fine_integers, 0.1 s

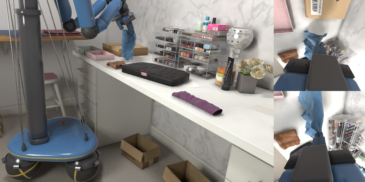R 519 -68 967, 46 2 -89, 88 8 46, 3. L 523 92 979, 48 -7 -87, 87 -8 48, 2. Base. Camera -353 -1533 1126, 51 80 -32, 85 -52 6
51868,-6800,96690,18733,20317,4743,286,52258,9154,97857,20106,18220,4421,191,0,0,0

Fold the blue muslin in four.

52241,-7084,98834,18708,19770,5037,405,52638,9226,99705,19672,18398,4930,342,0,1,-1
